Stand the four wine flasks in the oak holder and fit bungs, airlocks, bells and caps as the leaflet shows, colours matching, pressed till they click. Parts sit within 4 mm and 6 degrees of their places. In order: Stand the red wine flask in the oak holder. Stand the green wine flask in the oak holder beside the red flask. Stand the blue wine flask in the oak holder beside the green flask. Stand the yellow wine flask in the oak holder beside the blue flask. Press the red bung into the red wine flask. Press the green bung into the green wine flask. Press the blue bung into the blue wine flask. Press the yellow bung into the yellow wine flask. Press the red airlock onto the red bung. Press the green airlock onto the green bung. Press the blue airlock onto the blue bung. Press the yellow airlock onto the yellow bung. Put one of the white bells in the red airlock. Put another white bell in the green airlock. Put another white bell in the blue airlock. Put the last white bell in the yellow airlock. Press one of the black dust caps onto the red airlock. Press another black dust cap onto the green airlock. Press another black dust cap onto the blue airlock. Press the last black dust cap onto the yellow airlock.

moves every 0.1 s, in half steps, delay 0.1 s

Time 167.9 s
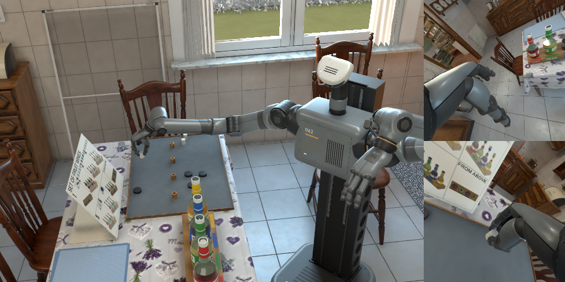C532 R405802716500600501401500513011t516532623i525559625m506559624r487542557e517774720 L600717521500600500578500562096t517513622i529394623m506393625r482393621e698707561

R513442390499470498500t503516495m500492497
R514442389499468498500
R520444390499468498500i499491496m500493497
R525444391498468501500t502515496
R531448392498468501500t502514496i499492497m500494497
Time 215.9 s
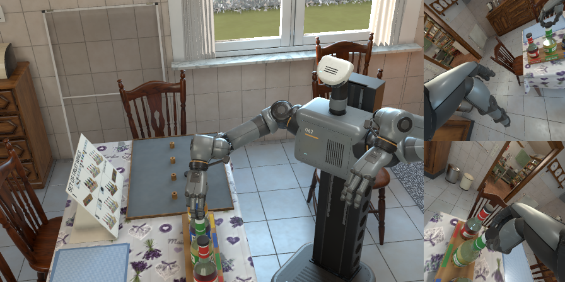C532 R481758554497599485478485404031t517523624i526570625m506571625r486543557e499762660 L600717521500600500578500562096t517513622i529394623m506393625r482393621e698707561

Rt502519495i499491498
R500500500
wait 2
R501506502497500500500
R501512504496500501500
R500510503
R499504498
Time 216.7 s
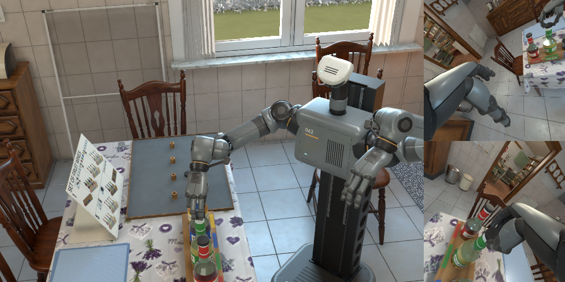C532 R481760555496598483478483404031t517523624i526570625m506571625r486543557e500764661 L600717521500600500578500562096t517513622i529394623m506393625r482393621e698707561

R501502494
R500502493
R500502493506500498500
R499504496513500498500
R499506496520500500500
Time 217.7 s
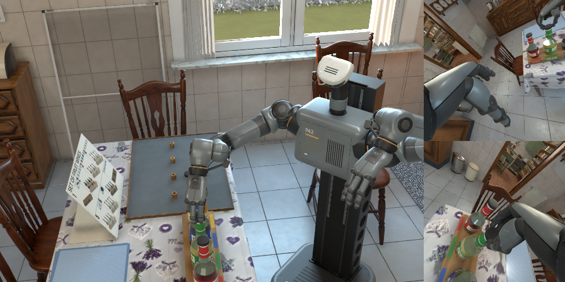C532 R481761553498600498478498402031t517523624i526570625m506571625r486543557e500758655 L600717521500600500578500562096t517513622i529394623m506393625r482393621e698707561

hold
hold
R502502499
hold
hold
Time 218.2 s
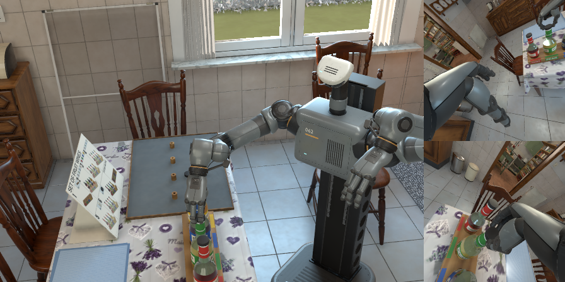C532 R481762553498600498478498402031t517523624i526570625m506571625r486543557e500758655 L600717521500600500578500562096t517513622i529394623m506393625r482393621e698707561

R499502498
hold
hold
R500514500t503529491i499486496m500486495
R500524500t504534487i499483495m500483493
R500530500t504536486i499482494m500482493
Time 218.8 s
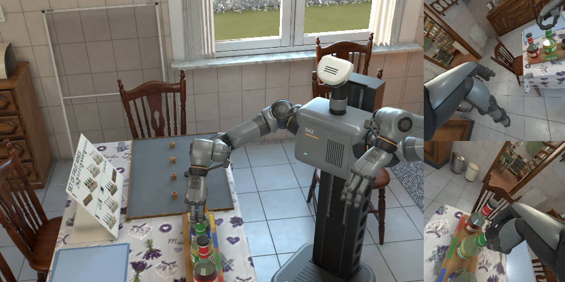C532 R481762553497600498478497402030t516524624i526570624m506571624r486543557e500759655 L601716521500600500578500562096t517513622i529394623m506393625r482393621e698707561

R499532498
R499532498t505535487m500482494
R499528498
R499518498
R499508498
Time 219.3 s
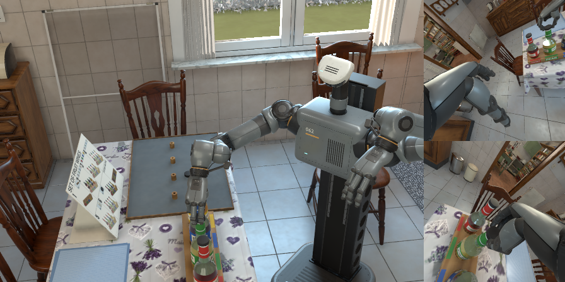C532 R481763554497600497478496403029t516524623i526569624m506571624r486543557e500760655 L601716522500600500578500562096t517513622i529394623m506393625r482393621e698706561

R499508498
R499508498
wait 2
R502504499t503528491i499487497m500486496
R502500499t501510498i500496499m500495499
Rt500499500i500501500m500500499
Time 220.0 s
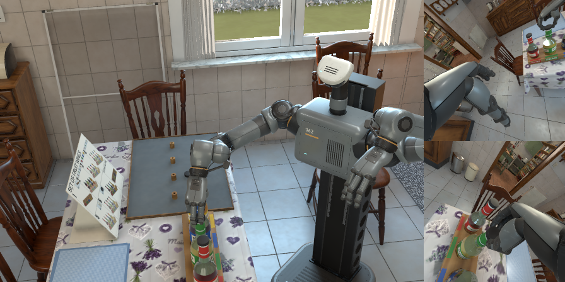C532 R481763553497600498478497402030t516524623i526569624m506571624r486543557e500759655 L600717521500600500578500562096t517513622i529394623m506393625r482393621e698707561

Rt500499500i500501500m500501500
R502500499t500499500i500502500m500502500
R500494500t500499500i500502500m500502500
R500474500t501494500i501505500m500505500r500499502
R498456504t501488499i501511500m500511500r500499505
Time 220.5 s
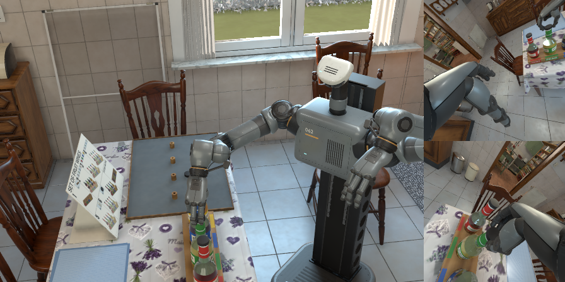C532 R481762553498600498478498402036t516520624i526572624m506574624r486542557e500758654 L600717521500600500578500562096t517513622i529394623m506393625r482393621e698707561

R490456523t501485500i501516501m500515501r500499505
R480466547500502500500t500486500i502517500m500515500r500499506e485486534
R467480580500504500500i501509500m500508500r500499505
R455488604500506500500t500496500r500499504 L497500502
R452498616502506499500
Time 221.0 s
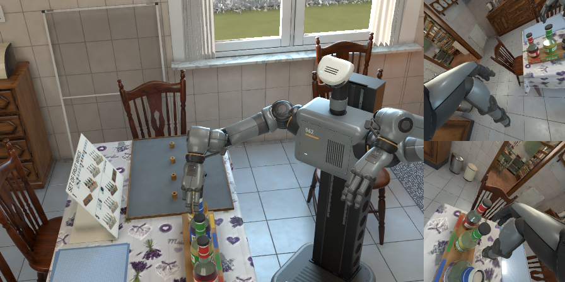C532 R476753566497600498476497403073t516502623i528592625m506592625r487540565e496756666 L601717521500600500578500562096t517513622i529394623m506393625r482393621e698707561

R453506620502506499500
R457514620502506499500 L503500500
R463518618500506497500
R467524620502506499500
R473532620502508499500
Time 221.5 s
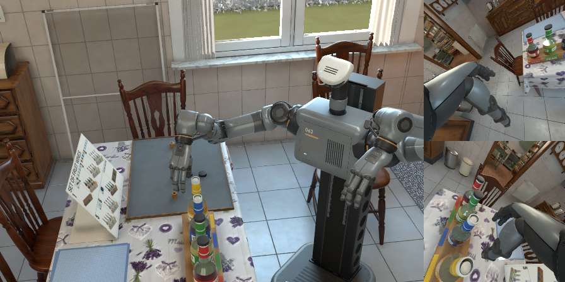C532 R465755598498600498471497404074t517501623i528592625m506592625r487540566e498762692 L600717521500600500578500562096t517513622i529394623m506393625r482393621e698706562

R481540622502508499500
R491546622503508498500e549540586
R499550618503508498500e558550574
R504554615503508498500
R508560614502508499500
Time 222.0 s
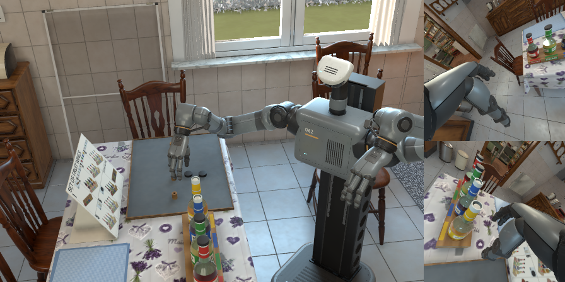C532 R462767630498600498464498407074t517501623i528592625m506592625r487540566e513774715 L600717521500600500578500562096t517513622i529394623m506393625r482393621e698707561

R513562613502508499500
R517564612503508498500
R520568610503508498500
R521570607503508498500
R522572606503508498500
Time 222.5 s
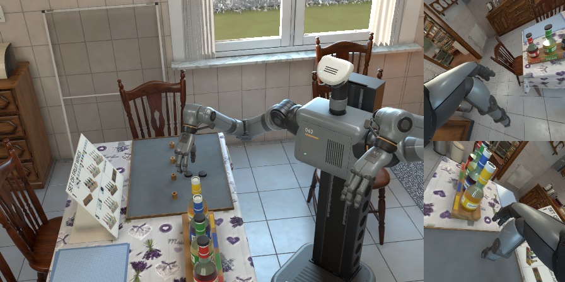C532 R467784659499600499458498409074t517501623i528592625m506592625r487540566e538786728 L600717521500600500578500562096t517513622i529394623m506393625r482393621e698707561

R525574606502508499500
R525574604502508499500
R526576601502506499500
R525576596502506499500
R523576588
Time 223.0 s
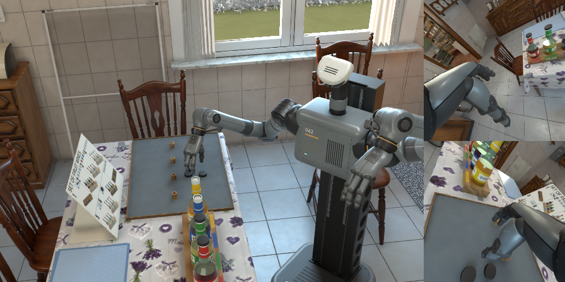C532 R473804687499600499452499412074t517501623i528592625m506592625r487540566e563791733 L600717521500600500578500562096t517513622i529394623m506393625r482393621e698707561

R520570573502504499500
R513556550
R507544530502502499500
R504524512
R502508503
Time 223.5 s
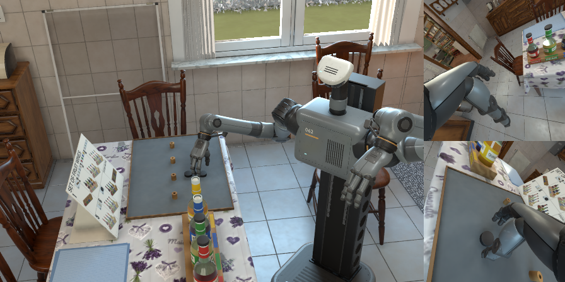C532 R477819702500600500449500414074t517501623i528592625m506592625r487540566e573791733 L600717521500600500578500562096t517513622i529394623m506393625r482393621e698707562

R500502500
hold
hold
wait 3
R500498500
hold
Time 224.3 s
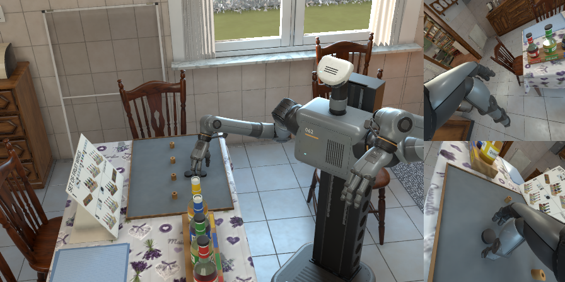C532 R477820702500600500449500414074t517501623i528592625m506592625r487540566e573791733 L600717521500600500578500562096t517513622i529394623m506393625r482393621e698707562

hold
hold
R500510500t500506500i499494500m500494500
R498520501t500512500i499488500m500489500
R497522500t500513500i499488500m500488500
R499518498t500511500i499488500m500488500
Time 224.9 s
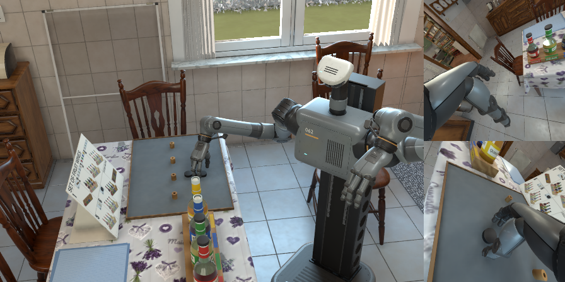C532 R477822702500600500449500414057t517509624i527583625m506584625r487540566e573792732 L600717521500600500578500562096t517513622i529394623m506393625r482393621e698707562

R502510499t500510500i499488500m500488500
Rt500509500i499489500m500489500
R501502502501500502500t500509500i500495500m500494500
Rt500499500i500499500m500499500
Rt501511497i499493498m500495497r500500499
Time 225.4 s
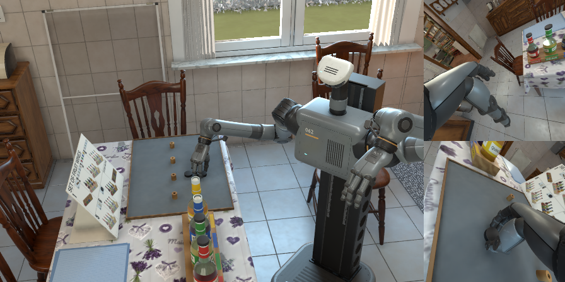C532 R477824702499600500449500414033t516521624i526571625m506571625r487540566e574792732 L601717521500600500578500562096t517513622i529394623m506393625r482393621e698707562

Rt502524493i499486496m500489495r500500497
Rt503531490i499483495m500486495
Rt503529491r500500497
R499500498t504530491i499482495m500485495r500500497
R495492486t504528491m500486495r500500497
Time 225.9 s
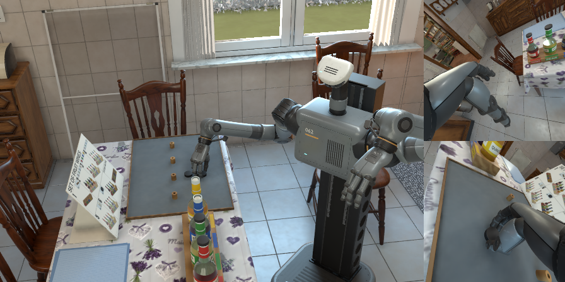C532 R477824702500600500449500414030t516523623i526570624m506569624r487540563e574792732 L601717521500600500578500562096t517513622i529394623m506393625r482393621e698707562

R487482470500498500500t504527492i499484496m500487496r500500497e480506493
R478472441498496501500t503524493i499486496m500489496r500500497
R468466414497496500500t503522494i499487497m500490497 L499500498
R460456400498494501500t503520495i499488497m500491497r500501498
R457450397497492502500t503519495
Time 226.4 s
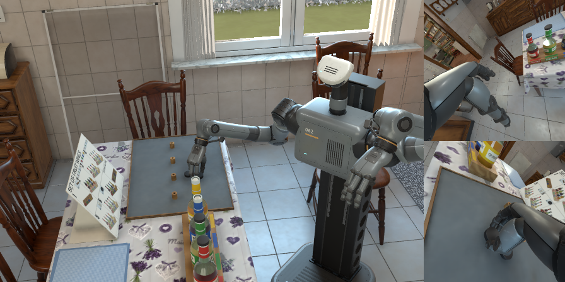C532 R471817687500600499451499413031t516522623i526569625m506569624r487540558e561794729 L600717521500600500578500562096t517513622i529394623m506393625r482393621e698707561

R457444400497492502500t503518496i499489497m500492498r500501499
R458438401494492502500t502517496r500502499
R461430402494492502500t502518496
R466428405497492502500
R470424407495492504500t502520495m500492497
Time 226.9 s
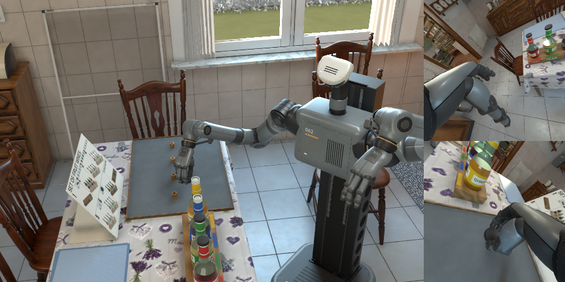C532 R460801660498600496459496409031t517521623i526569625m506569625r486543556e537791721 L600717521500600500578500562096t517513622i529394623m506393625r482393621e698707561

R473422408494490502500
R479418406494490502500e419472446
R486418408494490502500
R495420406494490502500
R503420405495492504500
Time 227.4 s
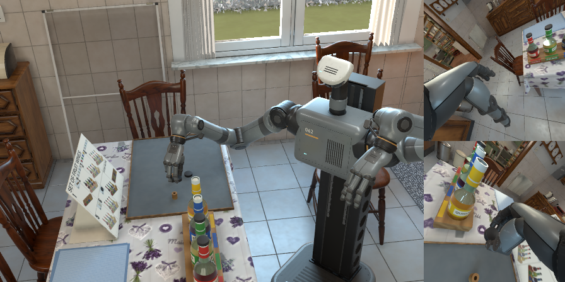C532 R454779634498600492467491406031t516521623i526569625m506569624r486543556e515782707 L600717521500600500578500562096t517513622i529394623m506393625r482393621e698707561

R513424405495492504500
R522428403494492502500
R535436401496492501500
R547446400496492501500
R559460398494492502500
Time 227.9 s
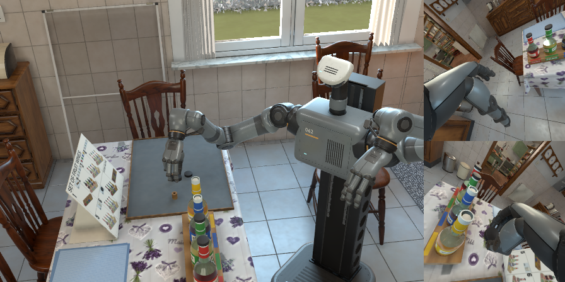C532 R460760608497599489474488404031t516521623i526569625m506569624r486543556e503772691 L600717521500600500578500562096t517513622i529394623m506393625r482393621e698707561

R564474402494492502500
R564488412496494501500
R556498428497496500500
R543508450497496500500
R528514471
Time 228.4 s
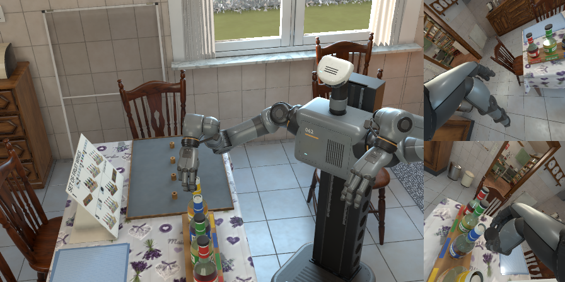C532 R476756584497599486480486403031t516521623i526569625m506569624r486543556e501771679 L600717521500600500578500562096t517513622i529394623m506393625r482393621e698707561

R513512488
R503506498
hold
hold
hold
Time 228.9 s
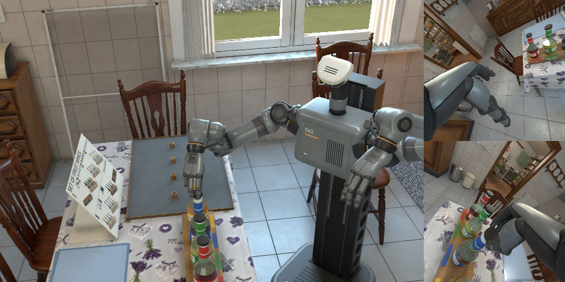C532 R478758582497599485480485403031t516521623i526569625m506569624r486543556e501772678 L600717521500600500578500562096t517513622i529394623m506393625r482393621e698707561

R498508501
R498514501
R500512500
hold
R501502494
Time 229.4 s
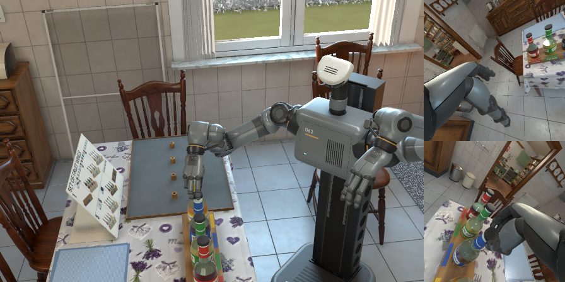C532 R478760582497599485480485403031t516521623i526569625m506569624r486543556e502773679 L600717521500600500578500562096t517513622i529394623m506393625r482393621e698707561

R501502492
R500504493506500501500
R501504494513500500500
R500506497520500500500
R500506497521500502500
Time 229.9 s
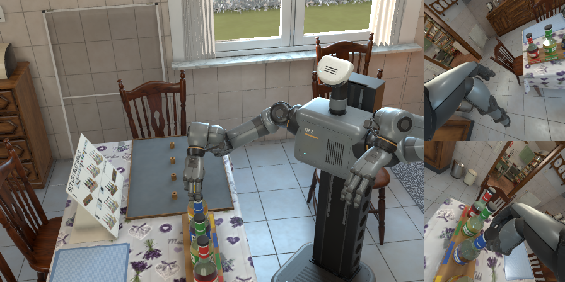C532 R478761581497600494480493402031t516521623i526569625m506569624r486543556e500770676 L600717521500600500578500562096t517513622i529394623m506393625r482393621e698707561

R500504497514500502500
hold
R500502500
Rt503521495i499488497
hold
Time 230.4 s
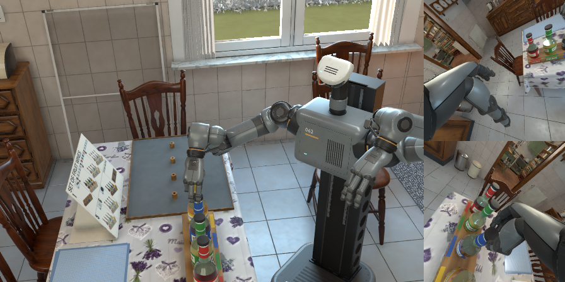C532 R478762580496600500480499402031t516521623i526569625m506569624r486543556e499767674 L600717521500600500578500562096t517513622i529394623m506393625r482393621e698707561

hold
R500514500t504530490i499483495m500487495
R500524500t504534488i498481494m500485494
R500530500t505536487i498480494m500484494
R500534500
R497532500t505535488m500482493
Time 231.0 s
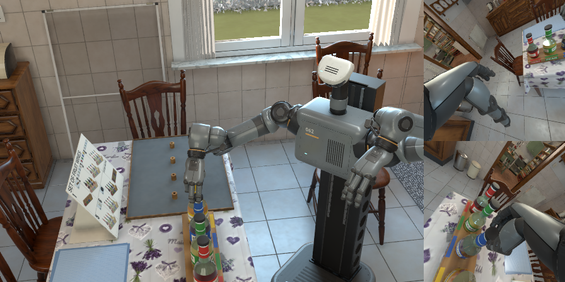C532 R478763581495600499480498402030t516522623i526569624m506568624r486543556e500769675 L601716522500600500578500562096t517513622i529394623m506393625r482393621e698707561

hold
R499520498
R499510498
R497508500
hold
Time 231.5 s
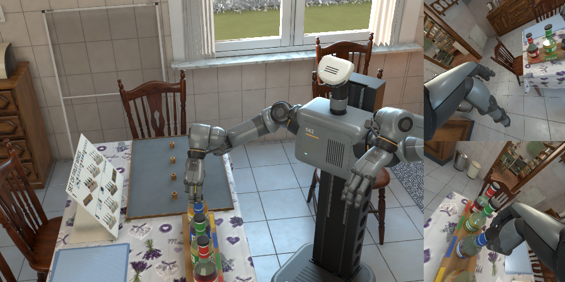C532 R478763580496600499480498402030t515522623i525569624m506568624r486543556e500768674 L600717521500600500578500562096t517513622i529394623m506393625r482393621e698707561

hold
R500504500t503527492i499485496m500487495
R498500501500500500500t501510498i500495499m500495499
R498500501t500499500i500501500m500501500
Rt500499500
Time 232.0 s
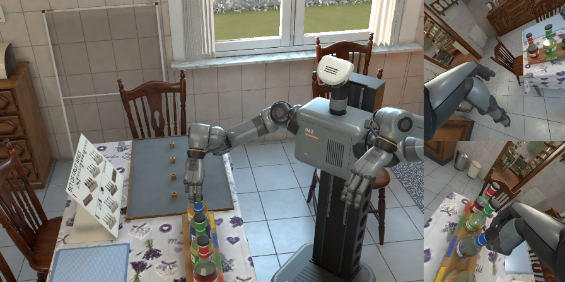C532 R478762580496600499480498402032t516521623i526569625m506569624r486543556e500768674 L600717521500600500578500562096t517513622i529394623m506393625r482393621e698707561

R500500500t500499500i500502500m500501500
R500494500t500499500i500502500m500502500
R500478500t500495500i501505500m500505500r500499502
R497464502t501491500i501510500m500512500r500499505
R483466510t501488500i501514500m500515500r500498506
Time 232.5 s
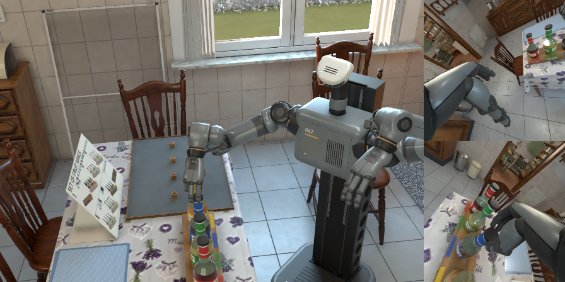C532 R478759581496600499480498402041t516516623i526574625m506574624r487542558e499766673 L600717521500600500578500562096t517513622i529394623m506393625r482393621e698707561

R464476522t501486500i501516500m500516500r500498506
R439490546499502498500i501510500r500499505
R426502568t500495500e500504537
R427516585500504500500i500501500r500500502
R437528595502504499500
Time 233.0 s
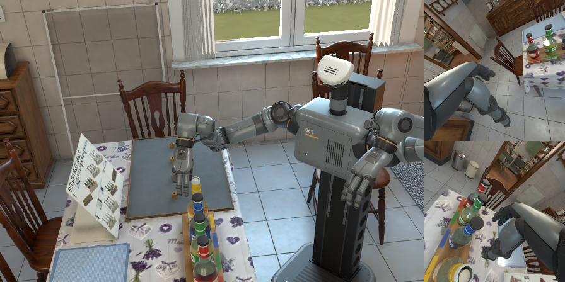C532 R464756592497600498479498402074t517501623i528591625m506592625r487540566e498765681 L600717521500600500578500562096t517513622i529394623m506393625r482393621e698707561

R450538603502504499500
R462544606500504500500
R474550605500506500500
R481554604502506499500
R489556606503504498500
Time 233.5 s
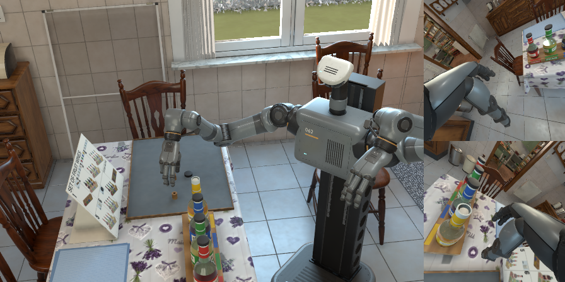C532 R453767620497600498475498403074t517501623i528591625m506592624r487540566e506773701 L600717521500600500578500562096t517513622i529394623m506393625r482393621e698707561

R495558604503504498500
R501560604502506499500
R504562605502506499500
R508562604502504499500e564538545
R511562602500504497500
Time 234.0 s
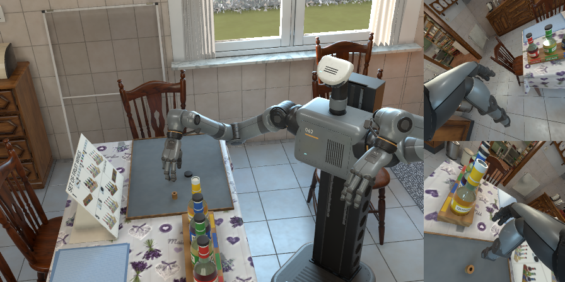C532 R453783649498600499471498404074t517501623i528591625m506592624r487540566e523784717 L600717521500600500578500562096t517513622i529394623m506393625r482393621e698707561

R513562600500506497500
R513562600503506498500
R513562600503504498500
R514564602502504499500
R513564600502504499500
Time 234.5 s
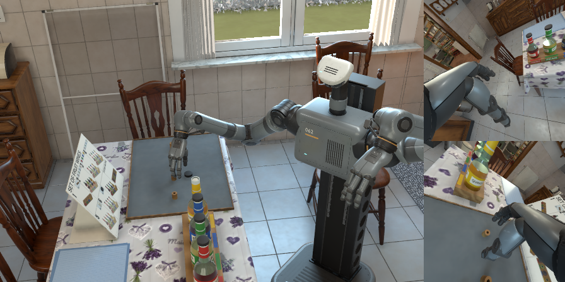C532 R457800676499600499466499406074t517501623i528591625m506592624r487540566e541790726 L600717521500600500578500562096t517513622i529394623m506393625r482393621e698707561

R513562598
R513560590502502499500
R509554576502504499500
R505544554
R504536532
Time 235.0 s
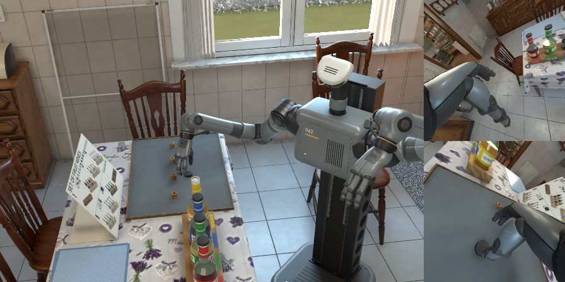C532 R460814698500600500464499407074t517501623i528591625m506592624r487540566e550791730 L600717521500600500578500562096t517513622i529394623m506393625r482393621e698707561

R501520514500500500500
R500508503
hold
hold
hold
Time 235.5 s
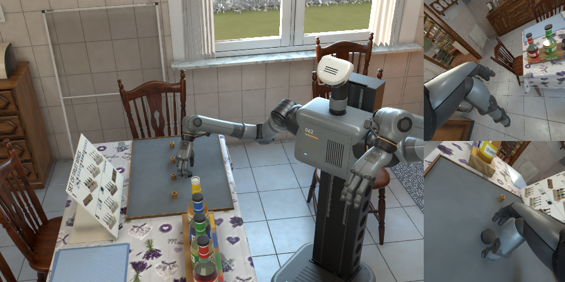C532 R460820703500600500463500407074t517501623i528591625m506592624r487540566e552791730 L600717521500600500578500562096t517513622i529394623m506393625r482393621e698707561

R500510500t500506500i500495500m500494500
R502522499502500499500t500512500i499489500m500489500
R502524499t500512500i499489500m500488500
R500518500t500511500i499489500m500488500
R500510500t500510500i499488500m500488500
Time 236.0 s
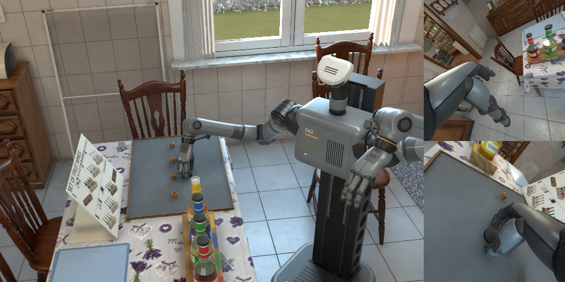C532 R460824702500600500463500407048t517514624i526579625m506579625r487540566e553792729 L600717521500600500578500562096t517513622i529394623m506393625r482393621e698707561

Rt500509500i499488500m500488500
Rt500509500i499494500m500495500
Rt500498500i499492499
R499506506t501510498i499492498m500493498r500500499 L497500502
Rt502523493i499486496m500486495r500500497
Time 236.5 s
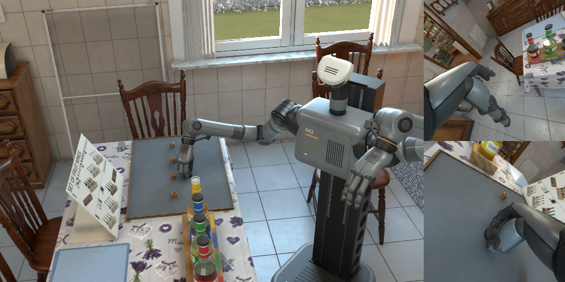C532 R460824702500600500463500407034t517521624i526572625m506570625r487540566e553792729 L600717521500600500578500562096t517513622i529394623m506393625r482393621e698707561

R501504504t503533489i499483495m500483493
Rt502531490i499485496r500500497
R499498498i499484496m500483494r500500497 L500498500
R500476493500500500500t502529490i499485496r500500497
R501448484498498501500t503527492i499487497m500485495r500500497
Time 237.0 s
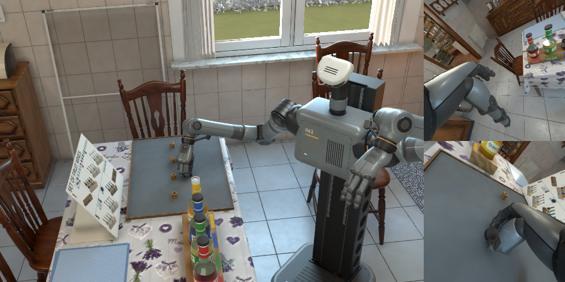C532 R460822702500600500463500407030t516523623i526570624m506569624r487540561e552792729 L600717521500600500578500562096t517513622i529394623m506393625r482393621e698707561

R498418467498496501500t503524493i499488497m500486495r500500497
R491400449496496501500t502522494i499489498m500487495
R483394435496494501500t502519495i499490498m500489496r500501498
R480398430496494501500t502518495i499491498
R479404423496492501500t502516496i499492498r500501499
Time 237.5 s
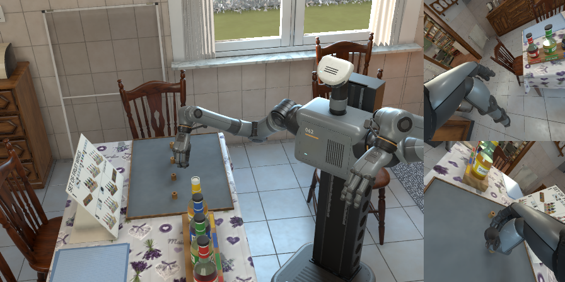C532 R457797688499600497468497405031t517522623i526570625m506570625r487541558e541787729 L600717521500600500578500562096t517513622i529394623m506393625r482393621e698707561

R483408418494492502500r500501499
R488412411494492502500t502519495i499491498r500501499
R493416408494492502500t501521495i499490498m500488496r500501499
R500422400494494502500t501522495
R507430397493494500500m500487496r500501500
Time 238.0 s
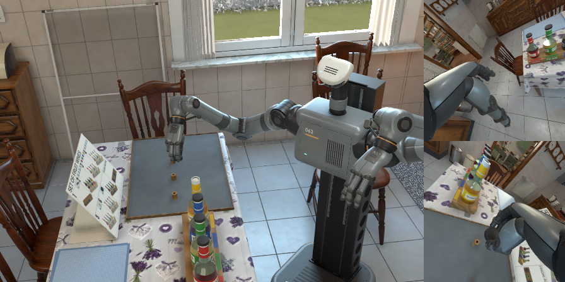C532 R454773663498600493474493404031t516522623i526570625m506569624r486542556e523779723 L600717521500600500578500562096t517513622i529394623m506393625r482393621e698707561

R516436395493492500500
R524442392494492502500t502521495e454478459
R533450390494494502500
R540458390494494502500t502519495i499491498m500489496
R549468388494494502500
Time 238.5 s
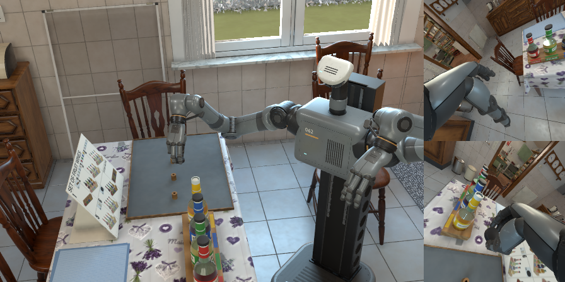C532 R462759634498599488481488403031t516522623i526570625m506569625r486543556e511772713 L600717521500600500578500562096t517513622i529394623m506393625r482393621e698707561

R554476392494494502500t502518496i500492498
R553488405494496499500
R549498423496498501500
R537508447496498501500 L501500502
R523514470
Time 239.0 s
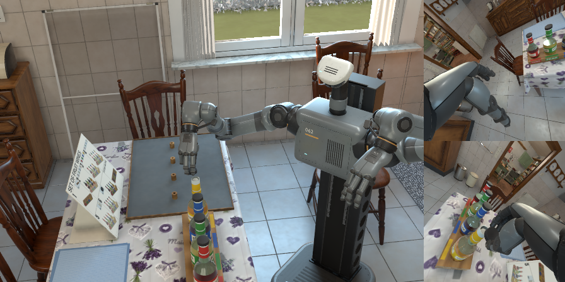C532 R474756610497599486484486402031t517522623i526570625m506569625r486543556e505769704 L600717521500600500578500562096t517513622i529394623m506393625r482393621e698707561

R510512487t502519495
R502508496
hold
R500502500
hold
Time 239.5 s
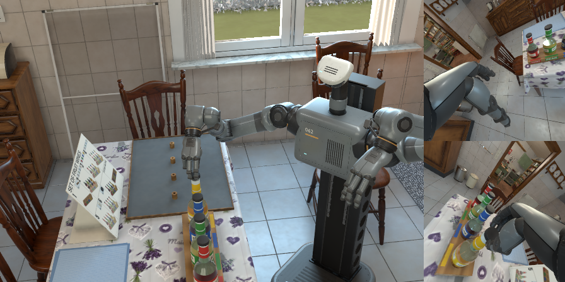C532 R476758609498599485484485402031t517522623i526570625m506569625r486543556e506770704 L600717521500600500578500562096t517513622i529394623m506393625r482393621e698706562

L500500500
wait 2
R500506500t501520495i500491498m500488496
R501510502499500498500
R501508502
R500504500
R501502494
